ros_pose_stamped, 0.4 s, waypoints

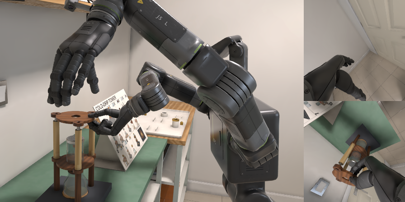R 544 93 295, 99 -11 5, 5 -1 -100, 2, tips 17 38 124, 25 55 125, 8 54 125, -10 43 56, -22 42 51. L 519 482 467, 0 0 -100, -47 -88 0, 96, tips 15 12 123, 21 -106 124, 4 -106 125, -13 -107 122, -28 -104 102. Base. Camera 407 1069 597, -5 -97 -23, -100 4 6
right_pose: {position: {x: 0.5443, y: 0.0933, z: 0.2951}, orientation: {x: -0.460, y: 0.513, z: -0.540, w: 0.483}}
right_gripper: {position: 0.0019}
right_thumb: {thumb_x: 0.0170, thumb_y: 0.0376, thumb_z: 0.1241}
right_index: {index_x: 0.0254, index_y: 0.0546, index_z: 0.1255}
right_middle: {middle_x: 0.0081, middle_y: 0.0545, middle_z: 0.1249}
right_ring: {ring_x: -0.0101, ring_y: 0.0435, ring_z: 0.0557}
right_little: {little_x: -0.0222, little_y: 0.0421, little_z: 0.0507}
left_pose: {position: {x: 0.5193, y: 0.4817, z: 0.4671}, orientation: {x: -0.970, y: 0.244, z: -0.001, w: 0.001}}
left_gripper: {position: 0.0960}
left_thumb: {thumb_x: 0.0151, thumb_y: 0.0120, thumb_z: 0.1231}
left_index: {index_x: 0.0211, index_y: -0.1057, index_z: 0.1242}
left_middle: {middle_x: 0.0040, middle_y: -0.1062, middle_z: 0.1253}
left_ring: {ring_x: -0.0125, ring_y: -0.1069, ring_z: 0.1216}
left_little: {little_x: -0.0281, little_y: -0.1044, little_z: 0.1022}
base: {forward: 0.0000, left: 0.0000, turn_left: 0.000}

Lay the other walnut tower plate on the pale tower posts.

right_pose: {position: {x: 0.5438, y: 0.0932, z: 0.2921}, orientation: {x: -0.460, y: 0.513, z: -0.540, w: 0.484}}
right_gripper: {position: 0.0000}
right_thumb: {thumb_x: 0.0215, thumb_y: 0.0710, thumb_z: 0.1071}
right_index: {index_x: 0.0215, index_y: 0.0419, index_z: 0.1203}
right_middle: {middle_x: 0.0044, middle_y: 0.0376, middle_z: 0.1150}
right_ring: {ring_x: -0.0103, ring_y: 0.0437, ring_z: 0.0556}
right_little: {little_x: -0.0218, little_y: 0.0421, little_z: 0.0506}
left_pose: {position: {x: 0.5193, y: 0.4814, z: 0.4672}, orientation: {x: -0.970, y: 0.244, z: -0.001, w: 0.001}}
